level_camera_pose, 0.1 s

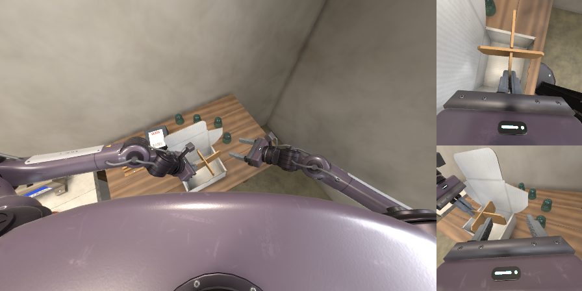R 80 550 283, -79 42 45, 53 11 84, 75. L -104 608 213, 35 90 25, 58 0 -81, 4. Base. Head 0 62. Camera 770, 0 88 47, 100 0 0
R520637321421542545553511584075 L474652303535590525558500419004 B500500500 E500500

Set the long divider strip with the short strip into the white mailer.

R524638332414537534543517589075 L467656302537590522550500413000
